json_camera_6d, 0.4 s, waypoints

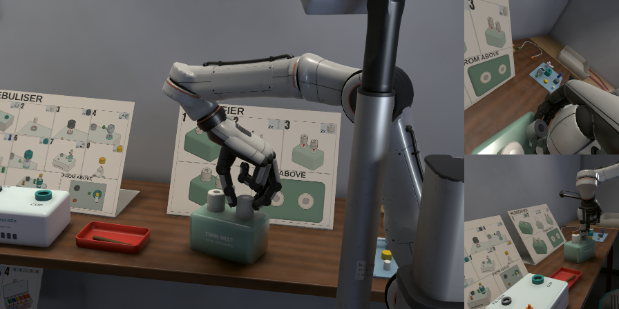R 31 99 1490, -4 94 33, 100 4 1, 29, tips 20 39 176, 33 89 177, 9 90 177, -14 60 80, -31 60 73. Camera 688, 5 -95 -31
{"arm": {"position": [0.031, 0.099, 1.490], "rotation": [0.006, -0.327, 0.945, 0.999, 0.042, 0.008], "gripper": 0.029, "thumb": [0.020, 0.039, 0.176], "index": [0.033, 0.089, 0.177], "middle": [0.009, 0.090, 0.177], "ring": [-0.014, 0.060, 0.080], "little": [-0.031, 0.060, 0.073]}}

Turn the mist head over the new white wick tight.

{"arm": {"position": [0.032, 0.099, 1.490], "rotation": [0.202, -0.301, 0.932, 0.978, 0.103, -0.179], "gripper": 0.031, "thumb": [0.020, 0.038, 0.176], "index": [0.033, 0.090, 0.177], "middle": [0.009, 0.091, 0.177], "ring": [-0.014, 0.059, 0.081], "little": [-0.031, 0.059, 0.074]}}
